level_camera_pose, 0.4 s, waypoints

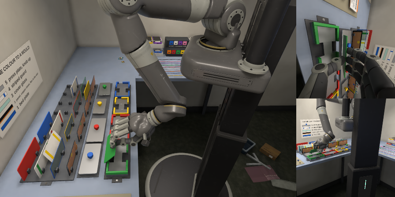R -102 614 538, -77 63 -5, -63 -77 -4, 0, tips 0 -12 175, 30 10 178, 0 10 178, -30 10 178. Base. Camera 712, 2 59 80, 100 -4 0
R475653384423563495437423496000t500500500i500500500m500500500r500500500 B500500500

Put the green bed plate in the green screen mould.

R481656380421561495439421496001t500510496i500494498m500495498r500495498
